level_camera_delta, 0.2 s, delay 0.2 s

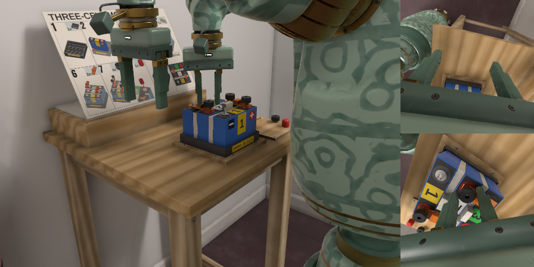R 15 206 749, 1 100 0, -100 1 -6, 31. L -104 153 576, 1 100 -1, -74 1 67, 80. Base. Camera 336, -1 36 93, 100 2 0

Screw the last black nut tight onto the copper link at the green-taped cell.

R500489500500500500499 L500500500 B500500500
